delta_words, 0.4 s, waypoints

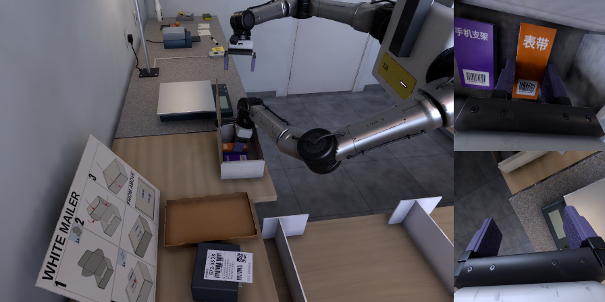R 50 489 1090, -6 91 -42, -99 0 14, 94. L 39 706 868, -26 97 -2, -8 0 100, 39. Camera 741, 0 65 76, 100 0 0

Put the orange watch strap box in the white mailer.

R right 0 L right 0 tipaway 0 open 13
